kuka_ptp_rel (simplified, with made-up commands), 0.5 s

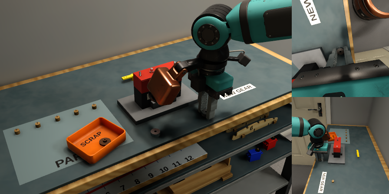R joints -35 -1 109 0 72 -58, 531 327 24, 0 0 -100, -100 -4 0, 22. Camera 6 755 520, 74 -36 -56, -45 -89 -2

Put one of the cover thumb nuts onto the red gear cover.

PTP_REL {A1 0.00, A2 -0.75, A3 -2.87, A4 0.00, A5 3.61, A6 0.00}
GRIP(15.1)
